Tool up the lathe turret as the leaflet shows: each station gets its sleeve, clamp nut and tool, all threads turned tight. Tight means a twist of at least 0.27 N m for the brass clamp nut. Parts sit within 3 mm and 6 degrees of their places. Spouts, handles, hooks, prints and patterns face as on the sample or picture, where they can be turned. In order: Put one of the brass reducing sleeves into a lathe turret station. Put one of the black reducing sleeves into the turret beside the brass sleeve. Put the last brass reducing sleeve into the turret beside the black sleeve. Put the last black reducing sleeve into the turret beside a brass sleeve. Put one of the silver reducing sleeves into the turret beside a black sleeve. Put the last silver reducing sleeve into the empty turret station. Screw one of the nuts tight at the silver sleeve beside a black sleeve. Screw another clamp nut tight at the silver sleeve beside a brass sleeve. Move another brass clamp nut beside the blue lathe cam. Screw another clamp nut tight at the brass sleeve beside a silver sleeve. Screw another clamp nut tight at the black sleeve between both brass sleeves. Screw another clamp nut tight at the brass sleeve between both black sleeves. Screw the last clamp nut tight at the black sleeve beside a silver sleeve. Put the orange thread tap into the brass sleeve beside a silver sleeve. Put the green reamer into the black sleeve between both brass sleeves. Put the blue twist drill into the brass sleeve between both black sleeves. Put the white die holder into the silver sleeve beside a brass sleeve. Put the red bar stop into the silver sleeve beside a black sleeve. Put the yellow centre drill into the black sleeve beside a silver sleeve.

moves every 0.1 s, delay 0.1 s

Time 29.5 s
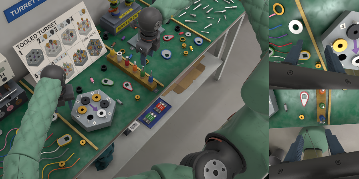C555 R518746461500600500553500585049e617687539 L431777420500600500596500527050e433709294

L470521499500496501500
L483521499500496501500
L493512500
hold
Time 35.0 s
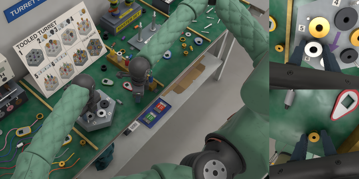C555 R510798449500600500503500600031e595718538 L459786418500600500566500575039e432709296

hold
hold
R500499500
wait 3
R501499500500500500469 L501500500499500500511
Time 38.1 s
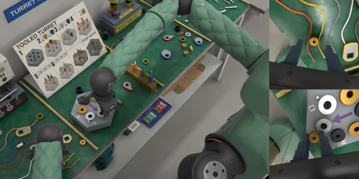C555 R476778416500600500440500580022e558710512 L435791368500600500485500599050e459734245

R501500500500499501500
R501503500500498501500
R501505499500497500500
R501505499500497500500
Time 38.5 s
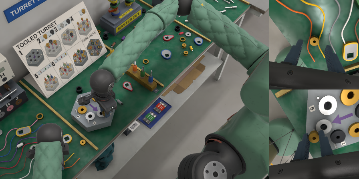C555 R476779416500600500438500578022e558711512 L435791368499600500485500599050e459734245

R501504500500497500500
R501504500500497500500
R501504500
R501503500500498501500
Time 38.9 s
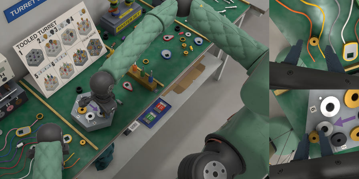C555 R476781416500600500435500576021e557712512 L435791368500600500485500599050e459734245

R501502500500497501500
hold
R501499500500500500500
hold
hold
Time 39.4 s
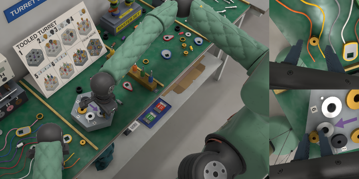C555 R476782416500600500433500575021e557713512 L435791368500600500485500599050e459734245

R501499500500523500500e496498496
R501499500500546500500
R501499500500556500500e497494496
R501499500500556500500
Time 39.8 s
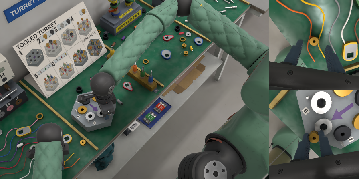C555 R476782416500600500471500596021e557711512 L435791368499600500485500599050e459733245

R501499500500556500500e497492495
R501499500499556500500
R501499500499556500500
R501499500499556500500e497492495
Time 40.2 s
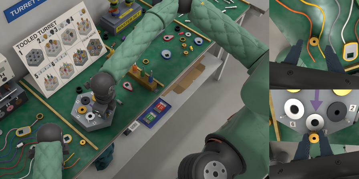C555 R476782416500600500560500580021e557706510 L435791368500600500485500599050e459734245

R501499499499555500500
R501499499499556500500
R501499499499555500500
R501499499500556500500e497490494
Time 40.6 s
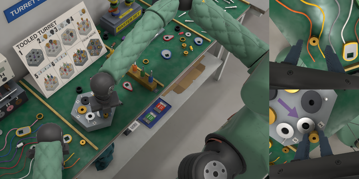C555 R476783416500600500598500519021e557702509 L435791368500600500485500599050e459734245

R500499499500556500500 L501498500
R500499499499557501500
R500499500500555501500e497490493
R500499500500556500500
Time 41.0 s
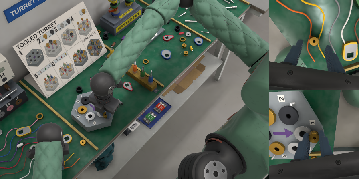C555 R476783416500600500580500440021e558696508 L435791368499600500485500599050e459734245

R500499499499555501500e498486492
R500499500500557501500
R500499500500555500500
R500499500500555500500
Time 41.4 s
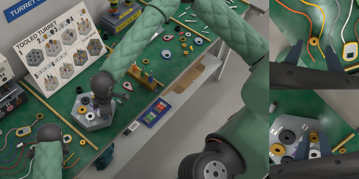C555 R476783416500600500510500400021e558688505 L435791368499600500485500599050e459734245

R500499500500556500500e497483488
R500499500500556500500
R500499500500556500500
R500499500500557501500
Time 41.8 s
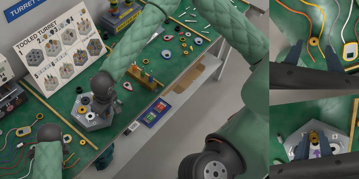C555 R476783416500600500433500425021e558680500 L435791368499600500485500599050e459734245

R500499500500556500500e496480482
R500499500500556500500
R500499500500555501500
R500499500500551500500
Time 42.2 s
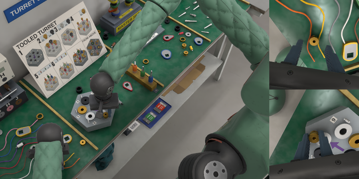C555 R476783416500600500400500510021e558667492 L435791368500600500485500599050e459734245

R500499500500533500500
hold
hold
hold
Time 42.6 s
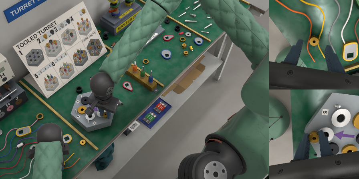C555 R476783416500600499407500538021e558663488 L435791368500600500485500599050e459734245

R501499500500500501510
R501499500500500501508
hold
R501498500
R501498500500487500500
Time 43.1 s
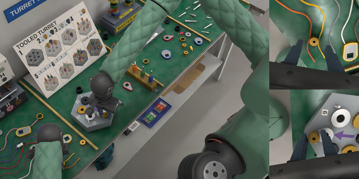C555 R476783416500600500408500538029e558663488 L435791368500600500485500599050e459734245

R501498500500465500500
R502499501500449500500
R501499500500444500500
R501499500501445501500
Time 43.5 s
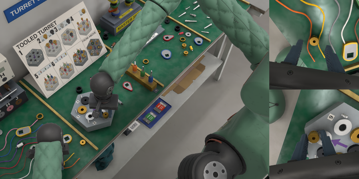C555 R476783416500600499400500494029e558670494 L435791368499600500485500599050e459734245

R501499499501444501500
R502498499500444500500e495526511
R501498500500445500500
R501499500500444500500
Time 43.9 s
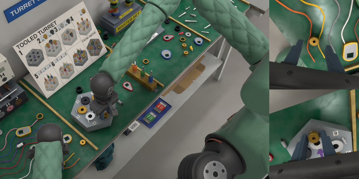C555 R476783416500600500436500423029e558680500 L435791368499600500485500599050e459734245

R501499500500443500500
R501499500500443501500e496524507
R501499500500444501500
R502499500500445500500
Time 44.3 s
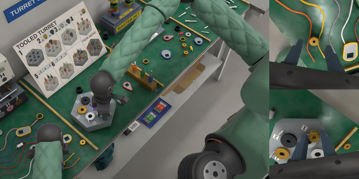C555 R476783416500600500515500401029e558689505 L435791368500600500485500599050e459734245

R502498500500444500500e496520504
R501498500500444500500
R501499500500445500500
R501499500500444501500
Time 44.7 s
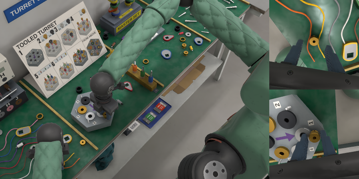C555 R476783416500600500588500453029e558698508 L435791368499600500485500599050e459734245

R501499500500444501500e497516502
R501498499500444500500
R501498499501444500500
R502499500500445500500
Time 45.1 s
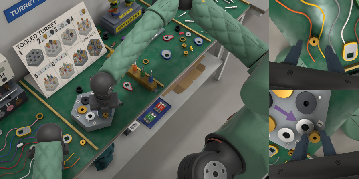C555 R476782416500600500597500524029e557702510 L435791368500600500485500599050e459734245

R502499500500444500500e497514501
R501499500500443500500
R501499500500444501500
R501499500500444501500
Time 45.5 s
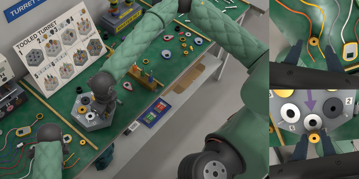C555 R476783416500600500539500592029e557709511 L435791368499600500485500599050e459734245

R501498500500444500500e496510498
R501498499501445500500
R501498499501444500500
R502499500500457500500
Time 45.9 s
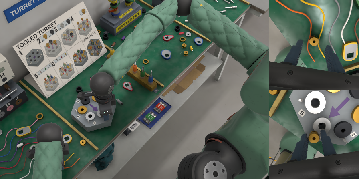C555 R476783416500600500467500594029e557711511 L435791368500600500485500599050e459734245

R501499501500479500500
hold
hold
hold
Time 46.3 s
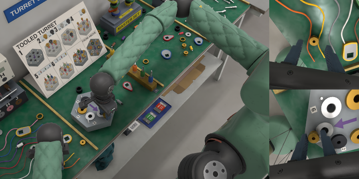C555 R476783416500600500433500574029e557713512 L435791368500600500485500599050e459734245

hold
R502498500500500501471
hold
hold
hold
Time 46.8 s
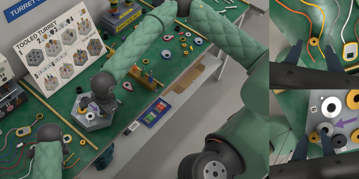C555 R476783416499600500433500574023e557713512 L435791368500600500485500599050e459734245

R501499500500504500500
R501499500500523500500
R501499500500544500500e497495496
R501499500499554500500
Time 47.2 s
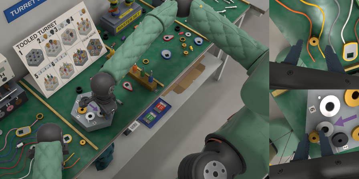C555 R476783416499600500444500583022e557712512 L435791368500600500485500599050e459734245

R501499500499556500500
R501499500499556500500e497494496
R501499500499555500500
R501499500499555500500
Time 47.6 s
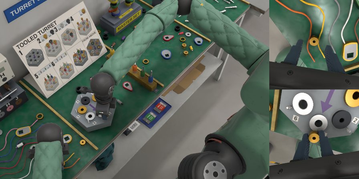C555 R476783416500600500523500597022e557708511 L435791368500600500485500599050e459734245

R501499500499556500500
R501499500499556500500e497493495
R501499500499555500500
R500499500500556500500
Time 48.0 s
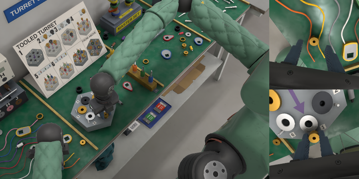C555 R476783416500600500587500549022e557704510 L435791368500600500485500599050e459734245

R500499500500556500500
R500499500500556501500e497489493
R500499500500556500500
R500499500500555500500
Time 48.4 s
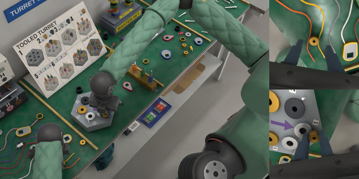C555 R476783416500600500591500459022e558697508 L435791368499600500485500599050e459734245

R500499500500556501500e497487492
R500499500500555500500
R500499500500557500500
R500499500500556500500e497485490
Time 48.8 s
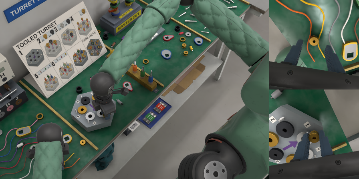C555 R476783416500600500530500405022e558690505 L435791368499600500485500599050e459734245

R500499500500555500500
R500499500500556500500
R500499500500555500500
R500499500500556500500
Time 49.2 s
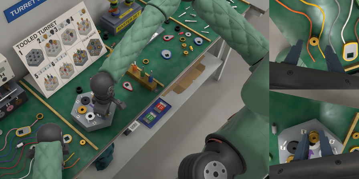C555 R476783416500600499460500409022e558684503 L435791368500600500485500599050e459734245

R500499500500556500500e496480484
R500499500501556500500
R500499500501555500500
R500499500500556500500
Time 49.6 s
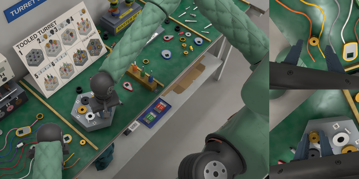C555 R476783416500600499402500479022e558671495 L435791368499600500485500599050e459734245

R500499500500552500500
R500499500501533500500
hold
hold
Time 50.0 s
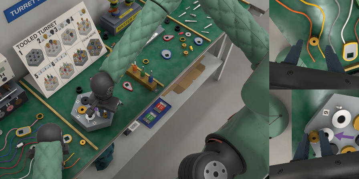C555 R476783416500600500407500538022e558665490 L435791368500600500485500599050e459734245

hold
R500499500500500501510
R500499500500500501507
hold
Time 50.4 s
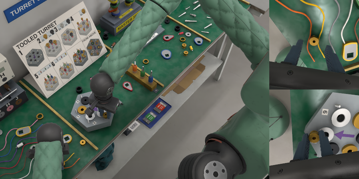C555 R476783416500600500408500538022e558665489 L435791368500600500485500599050e459734245

R501499500
R502498500500487500500
R502498500500465500500
R501499500500449500500
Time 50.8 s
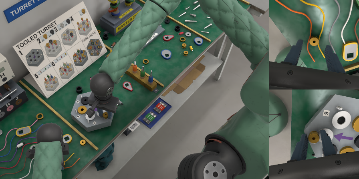C555 R476783416500600500403500525029e558665490 L435791368500600500485500599050e459734245

R501499500500444500500
R501498500500444500500
R501498500500445501500
R502499499500445501500
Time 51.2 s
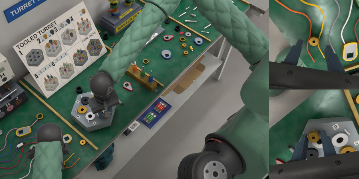C555 R476783416500600500416500446029e558677498 L435791368500600500485500599050e459734245

R502499499500444500500e496524509
R501499500500445500500
R501499500500443500500
R501499500500445501500
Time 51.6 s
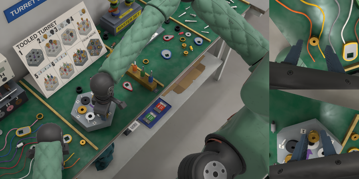C555 R476783416500600500493500400029e558688504 L435791368500600500485500599050e459734245

R501499500500443501500e496521505
R502499500500444500500
R501498500500444500500
R501498500500445501500
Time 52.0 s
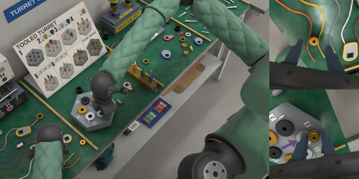C555 R476783416500600500570500428029e558696507 L435791368499600500485500599050e459734245

R501498500500445501500e496517502
R501499500501445500500
R501499500501444500500
R501499500500445500500
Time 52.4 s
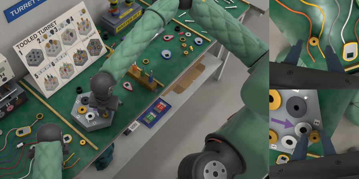C555 R476783416500600500600500493029e557700509 L435791368499600500485500599050e459734245

R502499500500444500500e497515501
R502499500500444500500
R501498499500445500500
R501498499500444500500e497514501
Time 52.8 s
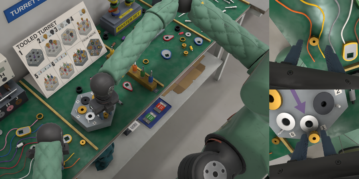C555 R476783416500600500573500568029e557705510 L435791368500600500485500599050e459734245

R501499500500444501500
R501498500500444501500
R501499500500444500500
R501499500501443500500e496510498
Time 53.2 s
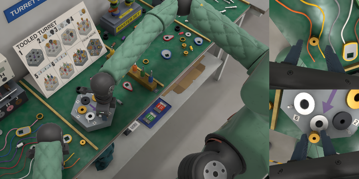C555 R476783416500600499498501600029e557710512 L435791368500600500485500599050e459734245

R501499500501444500500
R502498500500456500500
R502498500500480500500
R501498500500495500500
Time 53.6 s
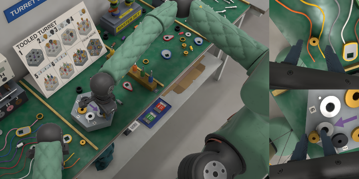C555 R476783416500600500434500575029e557713512 L435791368500600500485500599050e459734245

hold
hold
R501499499500500501471
hold
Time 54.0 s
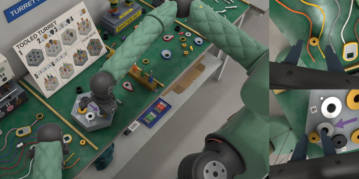C555 R476783416500600500433500574029e557714512 L435791368500600500485500599050e459734245

hold
hold
hold
hold
R501498501500513500500
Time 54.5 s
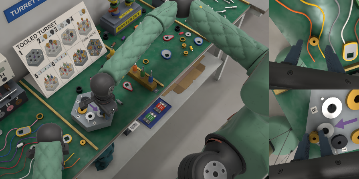C555 R476783416500600500433500574021e557714512 L435791368500600500485500599050e459734245

R501498501500535500500e497495496
R501498501500550500500
R502498500500556500500
R502498500500555500500
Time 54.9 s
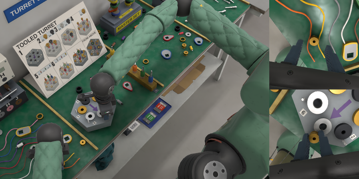C555 R476783416499600500481500598021e557711512 L435791368500600500485500599050e459734245

R502498500500557500500e497494496
R502499500499556500500
R502499499499556500500e497492495
R501499499499556500500
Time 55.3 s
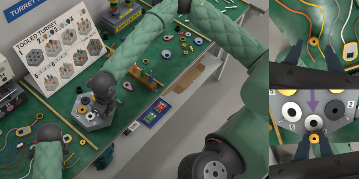C555 R476783416499600500560500580021e557708511 L435791368499600500485500599050e459734245

R501499499499557500500
R501499499499556500500
R501499499499556500500e497490494
R501499499499555500500
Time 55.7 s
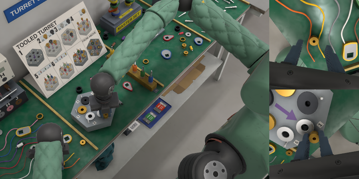C555 R476783416500600500600500499021e558701509 L435791369499600500485500599050e459734245

R500499499500556500500
R500499499500557500500
R500499499499557500500
R500499499499557501500e497487492
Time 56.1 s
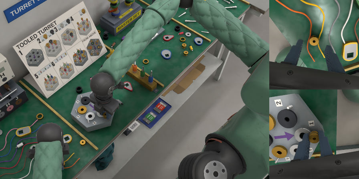C555 R476783416500600500574500433021e558697508 L435791368499600500485500599050e459734245

R500499499500557501500
R499499499500555500500
R499499499500555500500
R499499500500556501500
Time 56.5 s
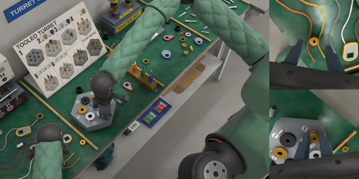C555 R477783416500600500500500400021e558690505 L435791368499600500485500599050e459734245

R499499500500556501500e498482489
R499499500500556501500
R499499500500555501500
R500499500500555501500
